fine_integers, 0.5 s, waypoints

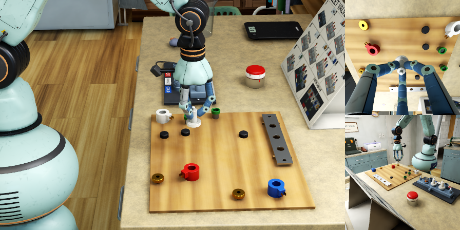R -47 -470 992, -1 -1 -100, 86 -51 -1, 13, tips 0 -16 146, 11 6 146, -13 8 146. Base. Camera -1285 -414 1697, 87 0 -50, -1 -100 -2
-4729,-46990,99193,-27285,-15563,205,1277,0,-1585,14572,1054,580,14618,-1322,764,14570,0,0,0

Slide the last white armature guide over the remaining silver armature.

14425,-48442,101714,-27342,-15586,37,48,0,-620,14104,-278,-179,13821,-55,-4,13837,2,2,1
